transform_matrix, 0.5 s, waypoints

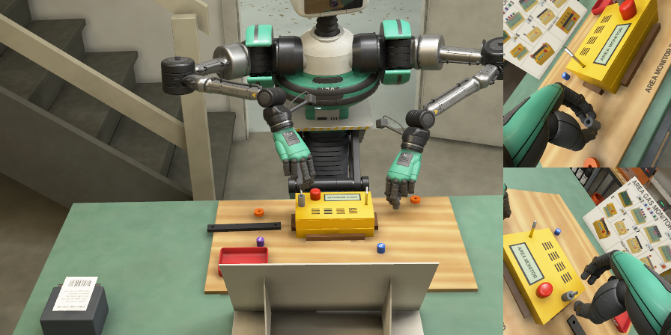R 538 -85 156, 1 1 -100, 87 50 1, 36, tips 15 21 125, 24 72 125, 6 72 126, -10 40 66, -21 39 60. L 474 170 48, 1 1 -100, -87 49 0, 9, tips 15 -34 124, 24 -57 125, 6 -58 125, -10 -42 56, -22 -42 51. Base. Camera 2077 -64 1151, -85 -8 -53, -6 100 -6
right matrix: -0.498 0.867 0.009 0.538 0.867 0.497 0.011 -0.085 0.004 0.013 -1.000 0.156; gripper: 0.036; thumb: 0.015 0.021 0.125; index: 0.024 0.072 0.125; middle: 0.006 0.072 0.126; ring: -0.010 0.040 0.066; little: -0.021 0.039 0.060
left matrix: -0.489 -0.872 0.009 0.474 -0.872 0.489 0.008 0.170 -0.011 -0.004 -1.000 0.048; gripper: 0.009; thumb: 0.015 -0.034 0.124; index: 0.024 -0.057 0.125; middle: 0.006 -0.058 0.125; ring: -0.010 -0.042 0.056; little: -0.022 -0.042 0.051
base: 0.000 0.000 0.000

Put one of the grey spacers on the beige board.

right matrix: -0.498 0.867 0.009 0.538 0.867 0.498 0.010 -0.085 0.004 0.013 -1.000 0.156; thumb: 0.015 0.020 0.125
left matrix: -0.489 -0.872 0.011 0.475 -0.872 0.489 0.008 0.170 -0.012 -0.005 -1.000 0.042; gripper: 0.000; thumb: 0.017 -0.047 0.120; index: 0.022 -0.051 0.123; middle: 0.006 -0.052 0.122; little: -0.021 -0.041 0.052
